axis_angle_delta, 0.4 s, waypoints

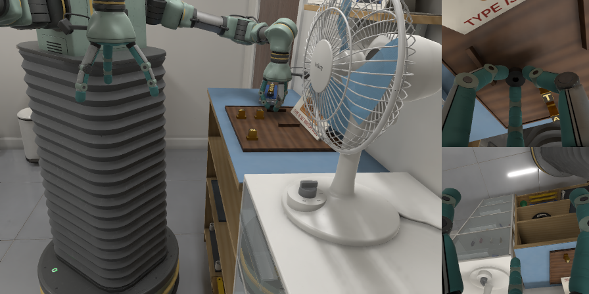R 384 -240 199, 0 0 -100, 0 100 0, 142, tips 0 -82 147, 71 41 147, -71 41 147. L 484 350 45, 0 0 -100, 72 -70 0, 22, tips 0 19 146, 16 -9 146, -16 -9 146. Base. Camera 950 -710 391, -49 77 -41, 83 55 5

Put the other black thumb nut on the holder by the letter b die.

right position: -0.1 0.0 0.0
left position: -3.4 6.5 3.7; rotation: -0.02 0.00 1.00 31.9; gripper: 0.7; thumb: 0.0 -1.1 -0.4; index: -1.3 0.7 -0.7; middle: 1.4 0.8 -0.7
base: 0.0 0.0 0.0
